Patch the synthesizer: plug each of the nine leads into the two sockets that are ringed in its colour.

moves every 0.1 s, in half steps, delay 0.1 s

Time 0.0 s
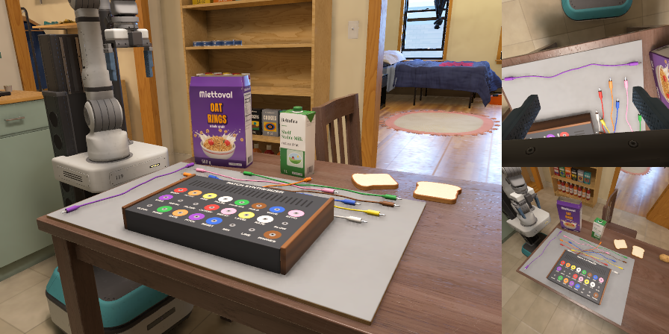C518 R416522534500600500561500579110e362458608

hold
B504500495
B514500482
B527499463
B537499447
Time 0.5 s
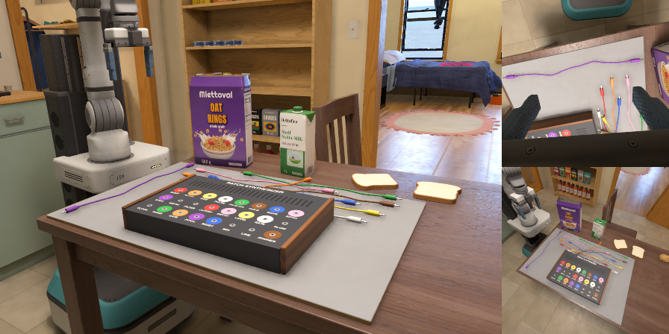C518 R418521528500600500564500577110e367458604

R500500497 B541499435
B540498429
B534498433
R498500501 B524497446
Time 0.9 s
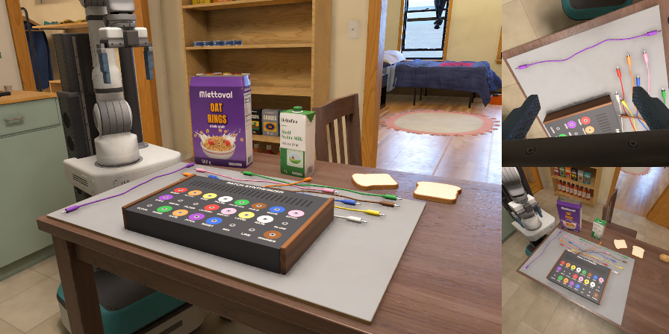C518 R420522509499600500573500568110e379458592

B511496467
hold
R499498506
hold
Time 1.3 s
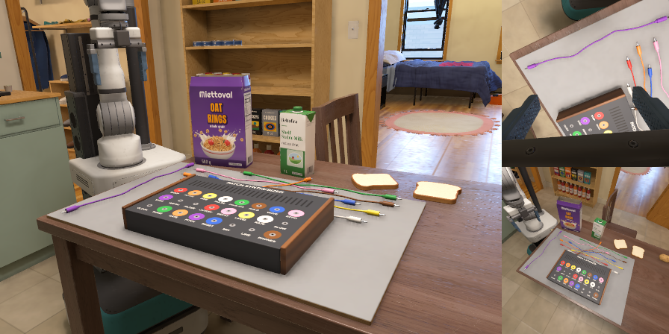C518 R418521506500600500577500564110e381458590

hold
hold
hold
R506502501500500500460 B500500500
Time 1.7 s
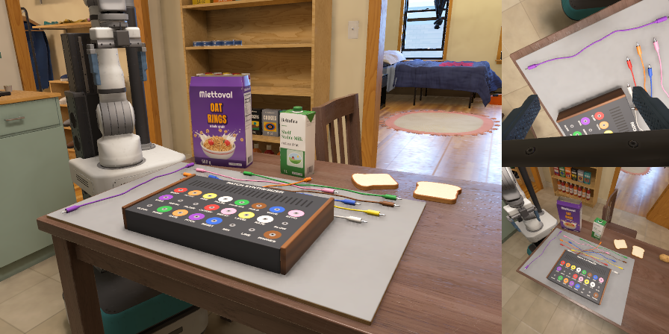C518 R418522506500600500577500564110e381458590

R516506501500502500460
R540522503502504499460
R567542502504508495460
R591556504508516491460
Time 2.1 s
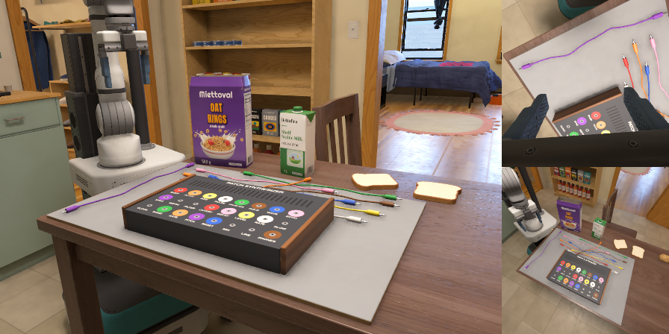C518 R426527506501600501579499562081e382458587

R602562506512522489460
R609564505513528488460
R610564507516534485460
R610560507521538484500
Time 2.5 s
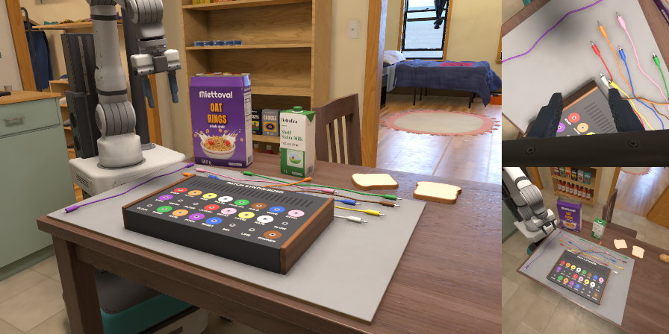C518 R449540508510599510589486544045e390458574

R609558505525542486500
R611554504527546490500
R612552503531548492500
R611552504534548495500
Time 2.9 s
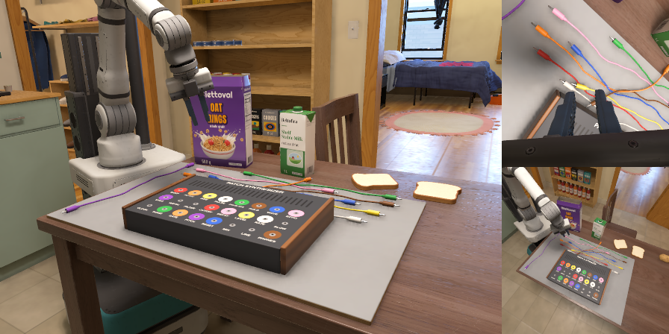C518 R473552509523594524596474509023e404462560

R610552502534546499500
R611550504534546502500
R611554504535546503500
R609556505535542506500
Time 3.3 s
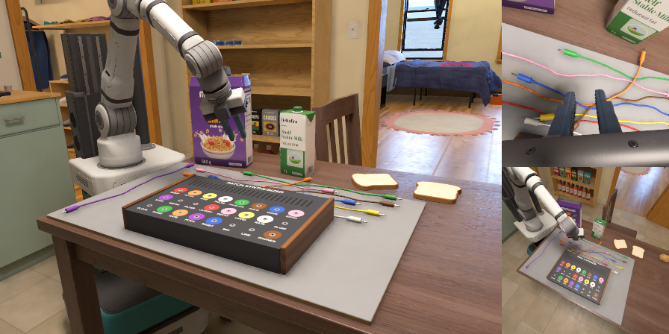C518 R497563510532587538593479470023e420471546

R609558505532538509500
R608562506527534510500
R608562506523530508500
R600560507519522506500
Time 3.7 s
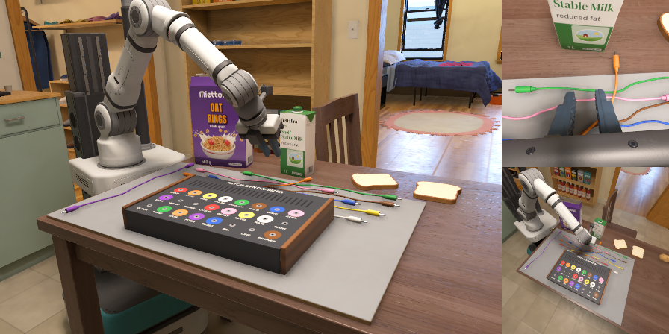C518 R517575512535581547585493447023e433482539

R586554508512514503500
R555540503506508501500
R527522502
R510508500
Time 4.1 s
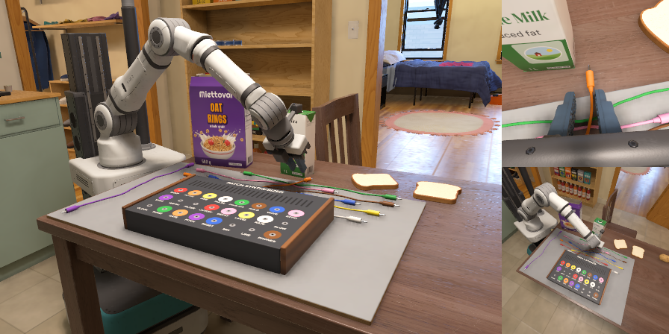C518 R532585513537578550580500440023e446495534

hold
hold
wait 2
R508506507
R516514515
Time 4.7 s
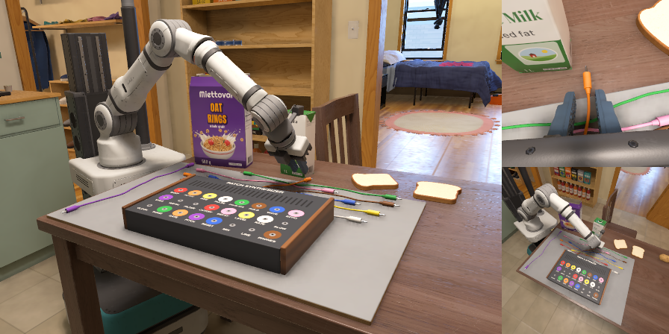C518 R533586513538578549580500440023e447497534

R521522522503498500500
R520526523
R514528519
R511522514
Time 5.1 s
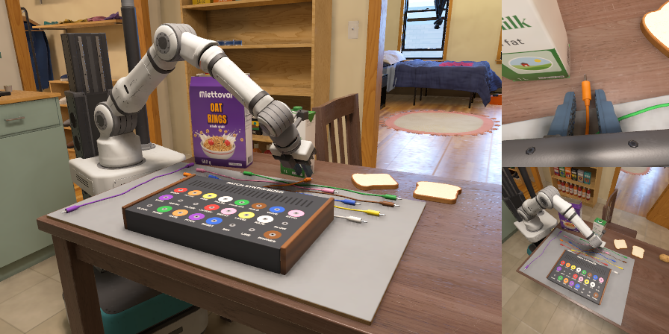C518 R537590517537578551580501440023e450499534

R506518508
R502512503
R501506502
hold
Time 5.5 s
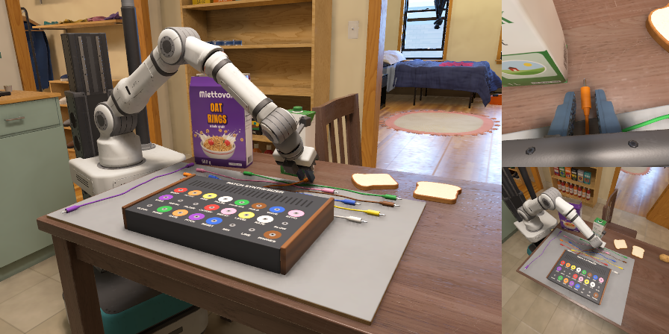C518 R539594519537578551580501440023e452501535

hold
R498498501500500500478
hold
hold
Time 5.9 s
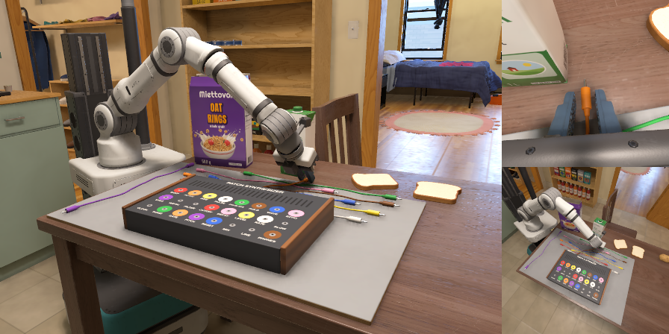C518 R539594519537578551580501440023e452501535

hold
hold
hold
hold
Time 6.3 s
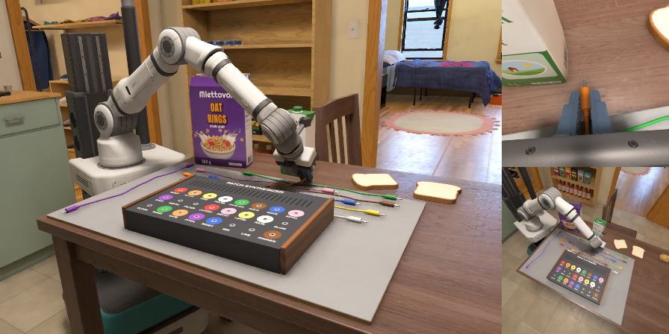C518 R539594519537578551580501440011e452501535

hold
R498488497
R495472496
R494450495500502497500
R492436489501508492500
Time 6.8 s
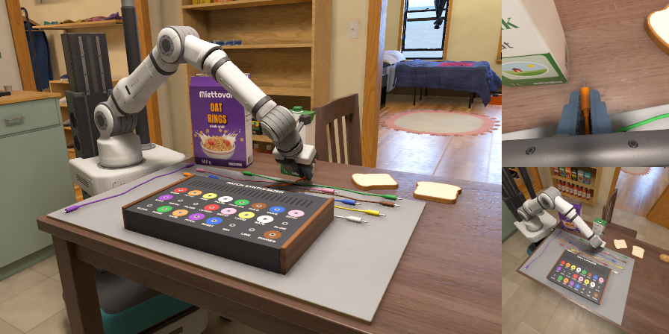C518 R538590519538578551580500440010e450498535

R488444474504516479500
R485462461509526468500
R485482451509540463500
R485492446508548464500
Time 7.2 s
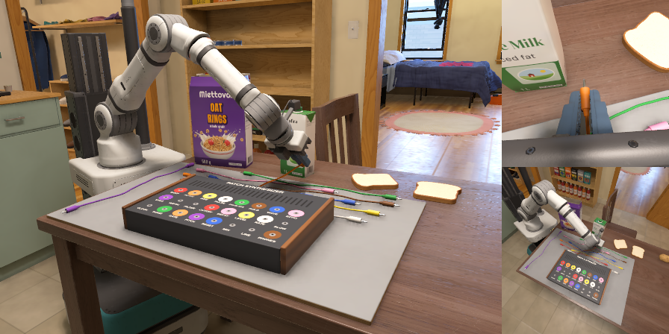C518 R536580512558567547569490428010e440490534

R484492449504554469500
R488490454505558476500
R491488459505562484500
R497490457507564492500
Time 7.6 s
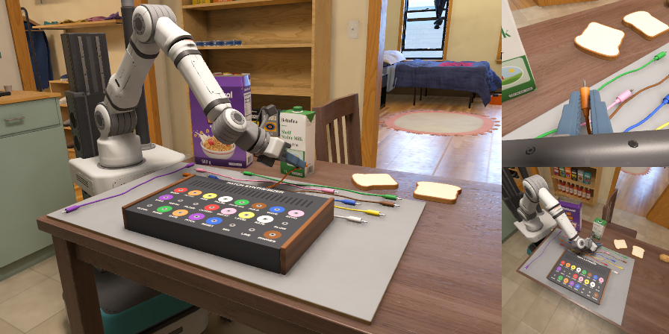C518 R533578503583551524537482409011e435486535

R505496456508566501500
R512504456512566509500
R517518460516564515500
R521532464520560520500
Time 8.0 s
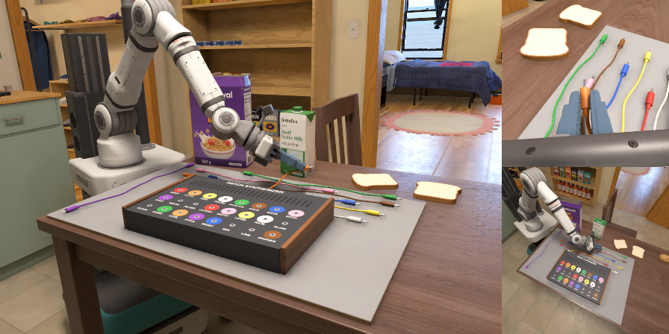C518 R535578492584551481484490402011e436482543

R521546474521548522500
R518552487519534518500
R512548493513520510500
R510538497506510505500
